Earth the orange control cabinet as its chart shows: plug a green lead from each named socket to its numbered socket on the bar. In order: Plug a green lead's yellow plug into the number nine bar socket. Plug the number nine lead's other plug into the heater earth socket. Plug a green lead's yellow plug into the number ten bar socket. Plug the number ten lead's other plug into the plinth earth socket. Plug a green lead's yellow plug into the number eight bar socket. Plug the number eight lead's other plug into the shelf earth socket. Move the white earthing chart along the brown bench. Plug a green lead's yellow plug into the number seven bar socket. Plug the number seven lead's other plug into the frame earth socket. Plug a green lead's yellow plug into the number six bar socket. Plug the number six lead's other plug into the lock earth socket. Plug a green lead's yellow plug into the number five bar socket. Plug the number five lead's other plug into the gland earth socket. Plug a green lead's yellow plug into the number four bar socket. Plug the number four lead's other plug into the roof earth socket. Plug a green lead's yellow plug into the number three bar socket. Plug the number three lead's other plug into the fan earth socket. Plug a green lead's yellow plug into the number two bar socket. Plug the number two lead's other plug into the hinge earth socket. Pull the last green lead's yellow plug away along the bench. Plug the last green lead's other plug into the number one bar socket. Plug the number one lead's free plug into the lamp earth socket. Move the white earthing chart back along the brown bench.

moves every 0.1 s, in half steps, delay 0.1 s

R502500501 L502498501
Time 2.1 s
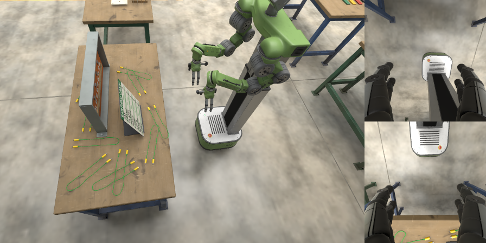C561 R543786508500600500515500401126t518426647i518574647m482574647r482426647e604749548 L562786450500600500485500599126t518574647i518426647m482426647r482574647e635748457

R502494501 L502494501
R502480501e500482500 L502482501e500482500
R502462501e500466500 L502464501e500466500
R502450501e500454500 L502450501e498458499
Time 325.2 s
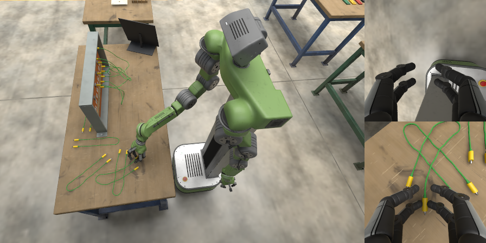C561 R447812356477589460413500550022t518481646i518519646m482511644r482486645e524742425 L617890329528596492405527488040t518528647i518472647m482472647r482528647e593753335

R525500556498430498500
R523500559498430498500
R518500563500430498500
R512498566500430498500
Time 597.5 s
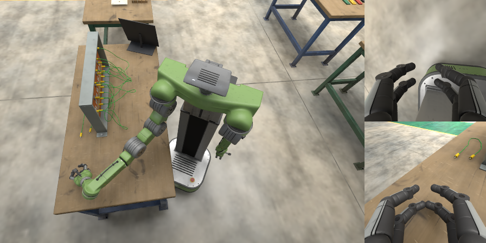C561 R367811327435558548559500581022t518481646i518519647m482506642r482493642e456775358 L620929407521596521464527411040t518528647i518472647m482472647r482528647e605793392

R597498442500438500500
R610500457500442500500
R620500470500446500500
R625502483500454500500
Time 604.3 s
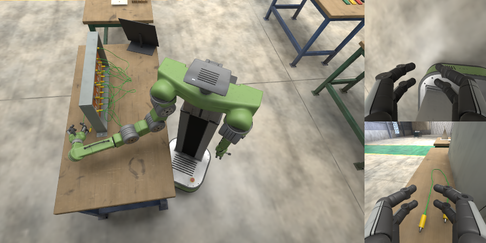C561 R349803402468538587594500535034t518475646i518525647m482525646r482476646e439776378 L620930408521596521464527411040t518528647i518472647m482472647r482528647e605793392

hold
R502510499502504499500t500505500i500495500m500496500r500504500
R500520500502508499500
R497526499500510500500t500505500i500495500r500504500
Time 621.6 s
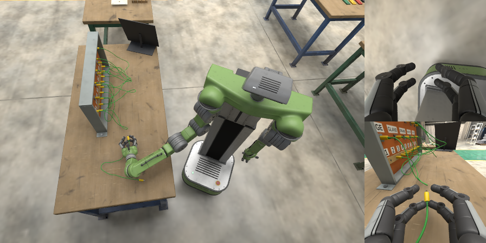C561 R431805382473533591596500529022t518481647i518519646m482513644r482495642e513782369 L679929401521596521464527411040t518528647i518472647m482472647r482528647e665793385

hold
hold
hold
hold
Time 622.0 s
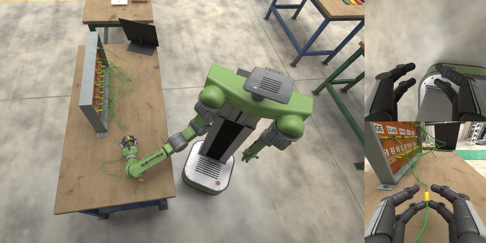C561 R432805382473533590596500529022t518481647i518519646m482513644r482495642e513782369 L680930401521596521464527411040t518528647i518472647m482472647r482528647e665793385

B502502496
B506508485
B512517471
B519525456
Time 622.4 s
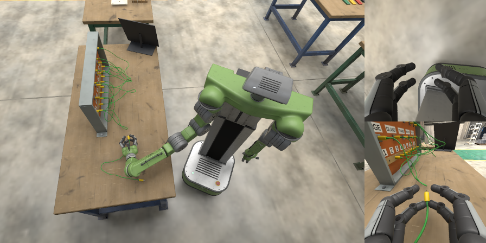C561 R432805386475533591597500526022t518481647i518519646m482513644r482495642e514782369 L681929396522596520461527412040t518528647i518472647m482472647r482528647e667793379

B525532445
B529537435
B532539429
B533540426
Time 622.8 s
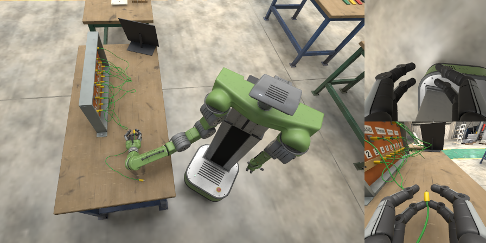C561 R443804398491533594600500509022t518481647i518519646m482513644r482495642e520782369 L689930367524596516447527420040t518528647i518472647m482472647r482528647e672793351

B533540426
B531539429
B528535436
B524530445
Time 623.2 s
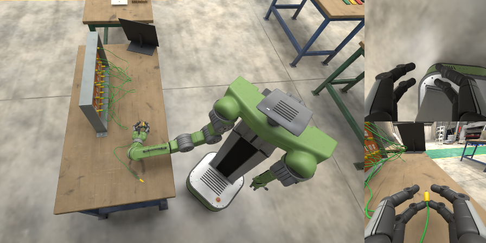C561 R457805413511533594599500488022t518481647i518519646m482513644r482495642e526782368 L691930330527596511431527433040t518528647i518472647m482472647r482528647e671793318

B518524458
B512516472
B506508487
hold
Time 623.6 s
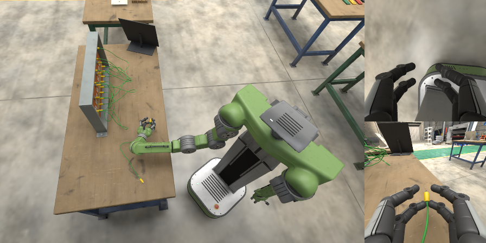C561 R465804418522532592597500477022t518481647i518519646m482513644r482495642e528782366 L689930310528596508424528441040t518528647i518472647m482472647r482528647e668793304

hold
hold
hold
hold
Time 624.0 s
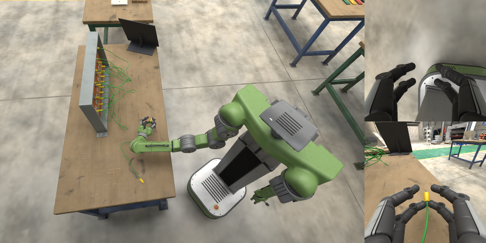C561 R465805419522533592597500477022t518481647i518519646m482513644r482495642e528782366 L689929310529596507424527441040t518528647i518472647m482472647r482528647e668793304

hold
hold
hold
R497496520511494506500
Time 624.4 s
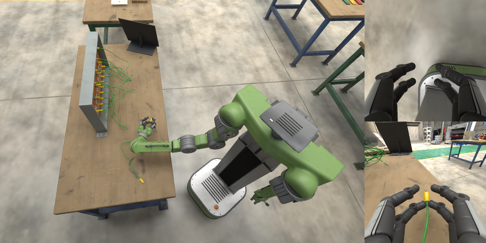C561 R465805419522533592597500477022t518481647i518519646m482513644r482495642e528782366 L689930310529596507424527441040t518528647i518472647m482472647r482528647e668793304

R491490541524486511500
R476480557535474520500
R457470566541462526500
R444466563538454529500
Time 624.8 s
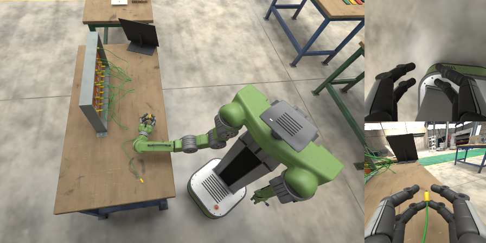C561 R461801428507516598599513491022t518481647i518519646m482513644r482495642e535789369 L689930310529596507424527441040t518528647i518472647m482472647r482528647e668793304

R437462553532448527500
R432460539526442525500
R431460528523440523500
R433462514518438519500
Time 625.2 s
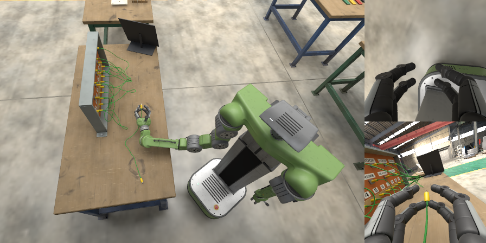C561 R446793439470493595590529531022t518481647i518519646m482513644r482495642e542794373 L689930310529596507424527441040t518528647i518472647m482472647r482528647e668793304

R436466504515436514500
R442472493510436507500
R450476487506438502500
R459482478506438495500
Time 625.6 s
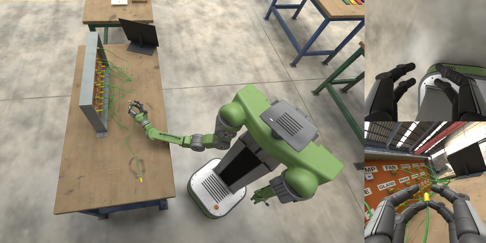C561 R432786439434482573566532568022t518481647i518519646m482513644r482497641e549797376 L689930310528596507424527441040t518528647i518472647m482472647r482528647e668793304

R465490473506440489500
R473500472505442484500
R482506471507444478500
R492512474509448472500
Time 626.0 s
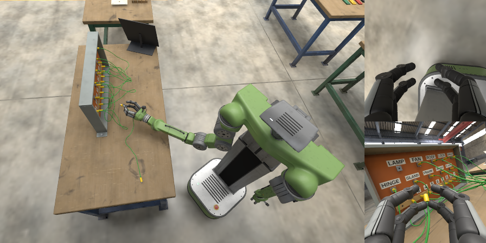C561 R424785433409487539535525590022t518481647i518519646m482513644r482497641e552793379 L689930310528596507424527441040t518528647i518472647m482472647r482528647e668793304

R500520477511450466500e497458523
R505528484516452459500e487466530
R500534493520454457500
R471530498520460460500
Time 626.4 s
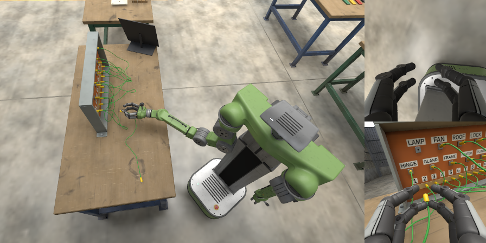C561 R424791428401510505506510599022t518481647i518519646m482513644r482497641e550785384 L689930310528596507424527441040t518528647i518472647m482472647r482528647e668793304

R436528499518468463500
R408514492513482477500
R401504485506492489500
R416498481
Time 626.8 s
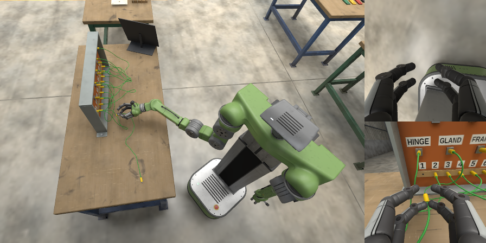C561 R409797427405530488488500599022t518481647i518519646m482513644r482497641e532776394 L689930310529596507424527441040t518528647i518472647m482472647r482528647e668793304

R441492485
R470492490
R491494496
hold
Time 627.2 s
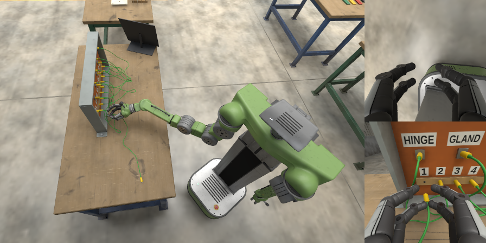C561 R398796424406531488487500599022t518481647i518519646m482513644r482497641e525773395 L689929310529596507424527441040t518528647i518472647m482472647r482528647e668793304

hold
hold
hold
R489498489498514516500
R477500480496526532500
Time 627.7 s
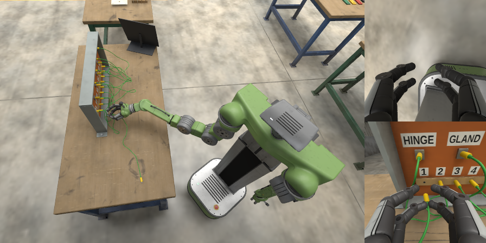C561 R398796425405529489489500599022t518481647i518519646m482513644r482497641e526775394 L689929310529596507424527441040t518528647i518472647m482472647r482528647e668793304

R472502481496520525500
R469500488
R471496495500502503500
R478500496
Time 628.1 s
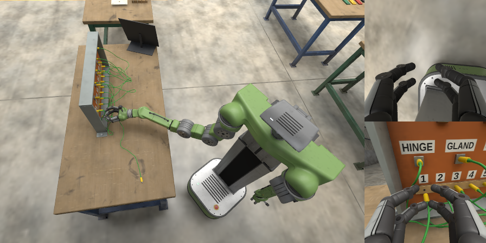C561 R391796422401516499500501600022t518481647i518519646m482513644r482497641e523778391 L689930310529596507424527441040t518528647i518472647m482472647r482528647e668793304

R485498496
R489498494
R495498496
R497498498
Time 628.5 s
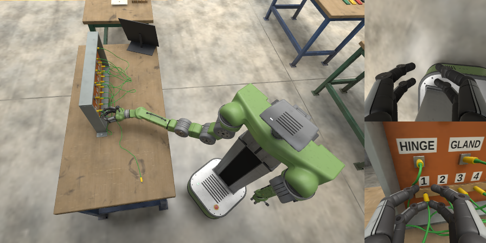C561 R388796421401516500500501600022t518481647i518519646m482514644r482497640e521777391 L689930310528596507424527441040t518528647i518472647m482472647r482528647e668793304

hold
hold
R491498498
R485498496
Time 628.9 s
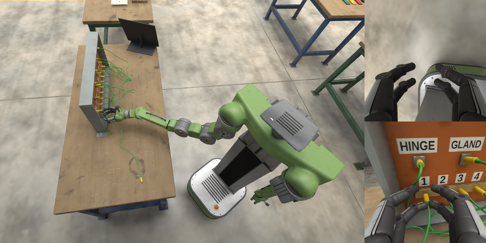C561 R388796422401516500500501600022t518481647i518519646m482514644r482498640e520777392 L689930310528596507424527441040t518528647i518472647m482472647r482528647e668793304

R481496495
R479498494
R478496493r500510496
R479498491m500484494r500508497
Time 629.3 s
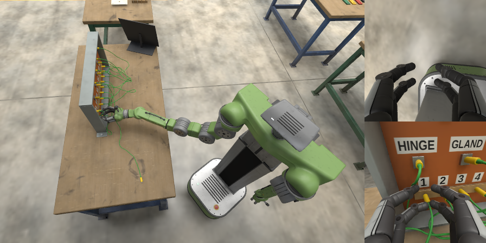C561 R387796422401516500500501600022t518481647i518519646m482517645r482500637e518775392 L689930310528596507424527441040t518528647i518472647m482472647r482528647e668793304

R488498493m500485495r500510496
R496500495
R502500497
R505500496
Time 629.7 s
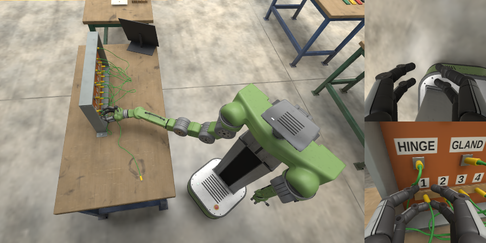C561 R387796422401517500500501600022t518481647i518519646m482517645r482500638e519776392 L689930310528596507424527441040t518528647i518472647m482472647r482528647e668793304

R505498496
R502498497
hold
hold
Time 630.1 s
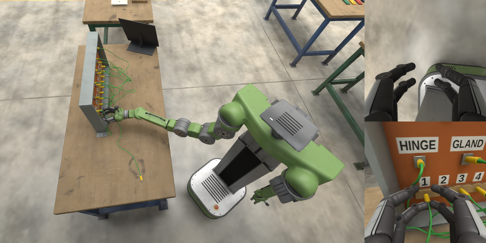C561 R387796421401516500500501600022t518481647i518519646m482516645r482499639e520776392 L689930310528596507424527441040t518528647i518472647m482472647r482528647e668793304

Rm500492498r500506497
Rm500504502r500478508
Rm500505502r500474509
R500498500502494494500m500506502r500471509
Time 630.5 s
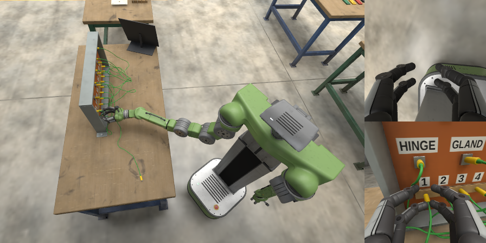C561 R388796422401516500500501600022t518481647i518519646m482516646r482493642e520777392 L689930310528596507424527441040t518528647i518472647m482472647r482528647e668793304

R499498504503488487500m500502501r500489503
R501496508503482480500r500503499
R501496508503480477500m500499500r500508498
R502496507502486484500
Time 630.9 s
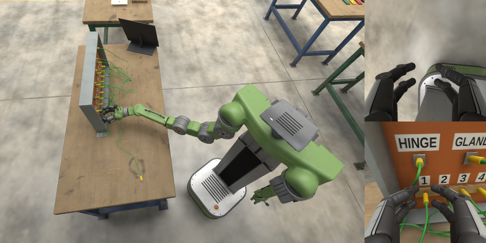C561 R387796422404526491490500600022t518481647i518519646m482520647r482476647e516769396 L689929310529596507424527441040t518528647i518472647m482472647r482528647e668793304

hold
hold
hold
hold
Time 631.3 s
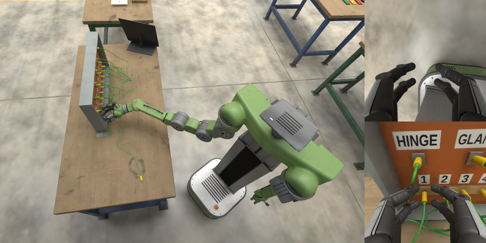C561 R387796423406531487486500599022t518481647i518519646m482520647r482480646e515767397 L689930310529596507424527441040t518528647i518472647m482472647r482528647e668793304

hold
R504498498
hold
hold
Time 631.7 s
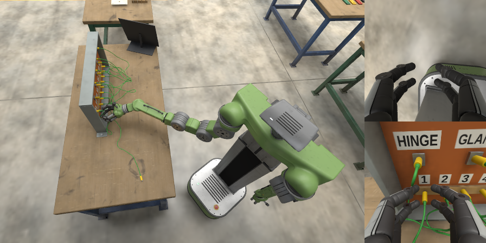C561 R388796423406531487486500599022t518481647i518519646m482520647r482480646e516768397 L689929310529596507424527441040t518528647i518472647m482472647r482528647e668793304

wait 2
R500500497
R500502497502502501500
R500502497
R500500497500500500500
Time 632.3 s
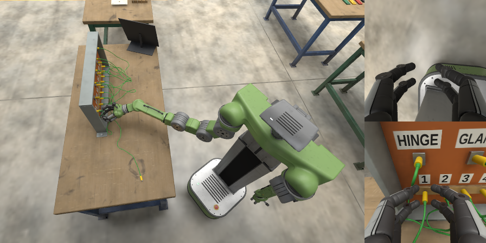C561 R388797423406531488487500599022t518481647i518519646m482520647r482480646e516768397 L689929310529596507424527441040t518528647i518472647m482472647r482528647e668793304

hold
hold
Rm500492500r500509500
Rm500483494r500517494
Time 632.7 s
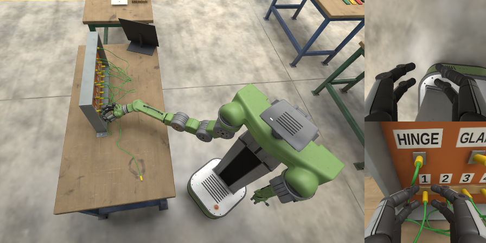C561 R387797423406531487487500599022t518481647i518519646m482519647r482481646e515768397 L689929310529596507424527441040t518528647i518472647m482472647r482528647e668793304

Rm500483493r500517493
Rm500484492r500516492
Rm500484492r500516492
hold
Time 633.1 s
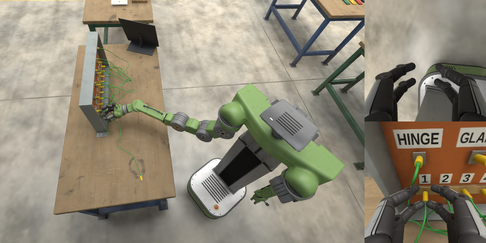C561 R387797423406531487487500599022t518481647i518519646m482509644r482491644e515768397 L689929310529596507424527441040t518528647i518472647m482472647r482528647e668793304

hold
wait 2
R494494498
R487492497
R482490497
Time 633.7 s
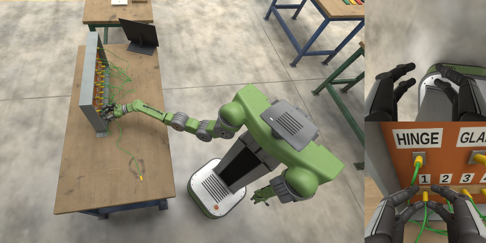C561 R387796423406531487487500599022t518481647i518519646m482509644r482491644e514767397 L689930310528596507424527441040t518528647i518472647m482472647r482528647e668793304

R476492495
R475494493
R476496495
R488496496
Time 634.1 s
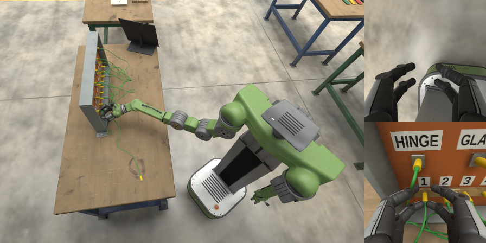C561 R385796423406532487486500599022t518481647i518519646m482508643r482490643e512765398 L689930310528596507424527441040t518528647i518472647m482472647r482528647e668793304

R498498496
R504498498
R508500499
hold
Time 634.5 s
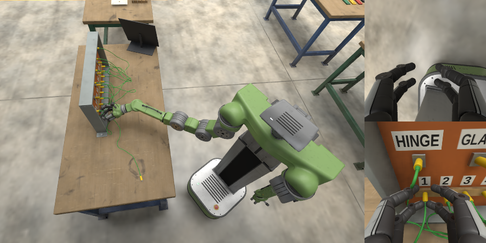C561 R386796422406531487487500599022t518481647i518519646m482508644r482491644e514767397 L689929310529596507424527441040t518528647i518472647m482472647r482528647e668793304

hold
hold
Rt500501500i500499500m500489495r500511495
Rt500495500i500504500m500518503r500483503
R503498500t500494500i500506500m500523503r500478503
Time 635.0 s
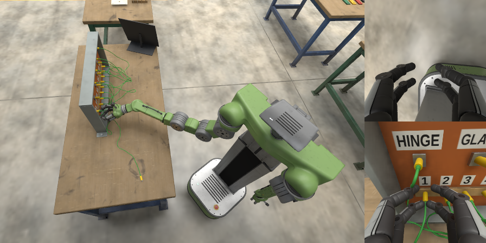C561 R386796422406531487487500599023t518481647i518520646m482510644r482490644e514767397 L689929310529596507424527441040t518528647i518472647m482472647r482528647e668793304

R506498499m500523503r500477503
R513496500m500507501r500493501
R526492502t500499500m500498500r500502500
R540490503
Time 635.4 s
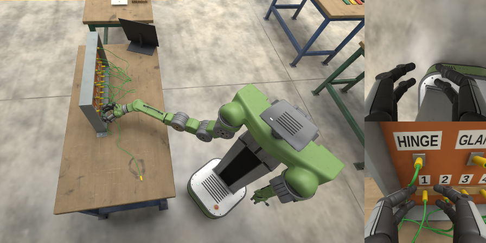C561 R389796423406531488487500599033t518475647i518525647m482528647r482472647e517768397 L689929310529596507424527441040t518528647i518472647m482472647r482528647e668793304

R549486505
R551486506m500498500
R542486504
R529490502
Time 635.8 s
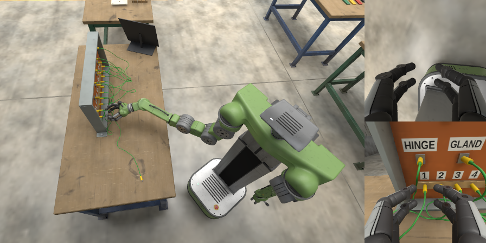C561 R399793424406531488487500599034t518475647i518525647m482525647r482474647e525772395 L689930310528596507424527441040t518528647i518472647m482472647r482528647e668793304

hold
R503498500
R501498498
hold
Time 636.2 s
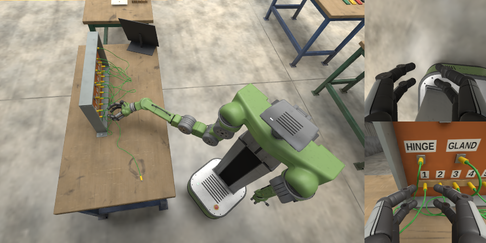C561 R400793424406531487487500599034t518475647i518525647m482525647r482474647e527772395 L689929310529596507424527441040t518528647i518472647m482472647r482528647e668793304

R505496496
R524494488500494500500
R546490472500488500500
R556480440500474500500
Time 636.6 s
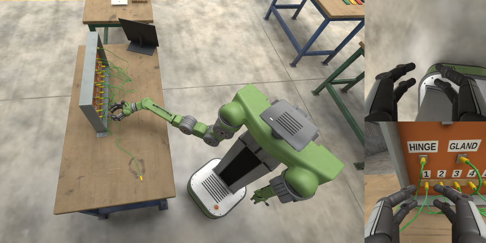C561 R407791420407531482481500598034t518475647i518525647m482525647r482475647e531774393 L689929310529596507424527441040t518528647i518472647m482472647r482528647e668793304

R552472409500460500500
R543470392499452502500
R536476384499450502500
R537482382499446502500
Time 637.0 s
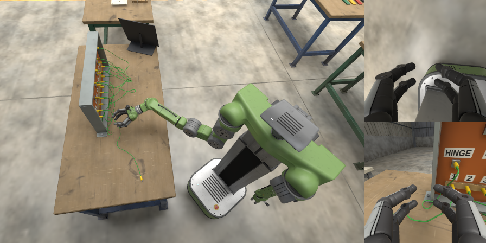C561 R415786400415530456454500589034t518475647i518525647m482525647r482475647e535775390 L689930310528596507424527441040t518528647i518472647m482472647r482528647e668793304

R542488383499444502500
R546496387499442502500
R551504388499440502500
R557518393497438500500
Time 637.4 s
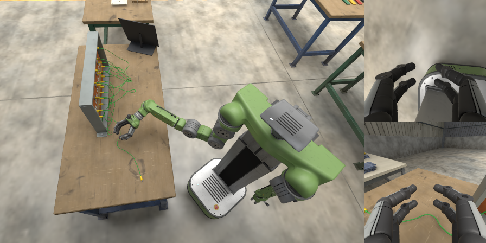C561 R425785376438529427423499564034t518475647i518525647m482525647r482475647e533774388 L689930310528596507424527441040t518528647i518472647m482472647r482528647e668793304

R562530396498438499500
R563536402498438499500
R563540402500438500500
R563544402500436500500
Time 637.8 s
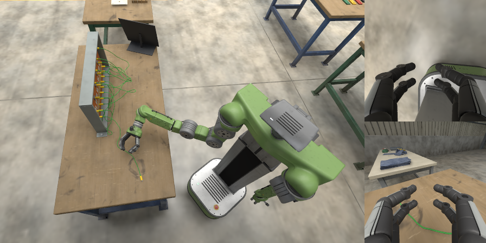C561 R439793354475529408403499526034t518475647i518525647m482525647r482475647e527772386 L689930310529596507424527441040t518528647i518472647m482472647r482528647e668793304

R561542401500438500500
R556538404503440500500
R551532411503446500500e450488464
R540522428503456500500e457494467
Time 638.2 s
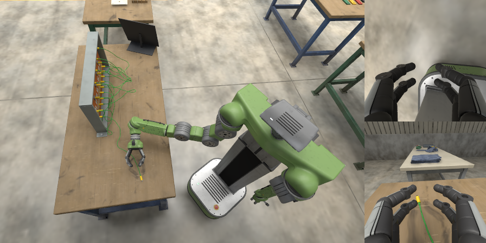C561 R452801334515530406401499484034t518475647i518525647m482525647r482475647e517769380 L689929310529596507424527441040t518528647i518472647m482472647r482528647e668793304

R526516449503470500500e468494473
R512506474503484500500e481492485
R506500492e494496495
hold
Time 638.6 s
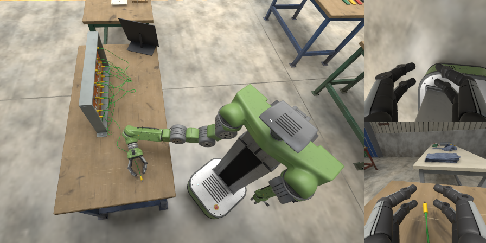C561 R455803328529531409405500470034t518475647i518525647m482525647r482475647e512769376 L689929310529596508424527441040t518528647i518472647m482472647r482528647e669793305

hold
R501512498500502500500t500503500i500497500m500496500r500503500
R501526498500504500500t500505500i500495500m500494500r500506500
R503536500500506500500t500505500
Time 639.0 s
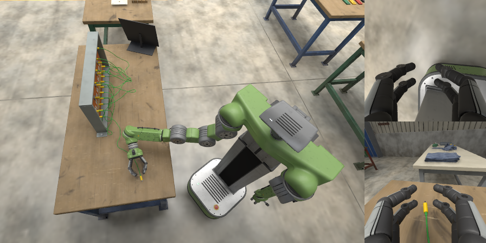C561 R455806327528531409404500471029t518478647i518523647m482522647r482477647e513770376 L689930310529596507424527441040t518528647i518472647m482472647r482528647e669793305

R502538501499506502500t500503499i500495499m500494498r500505498
R502538501t500511496i500484495m500484494r500516494
R500530500502502501500t500501500i500499500m500501500r500501500
R501522498m500505502
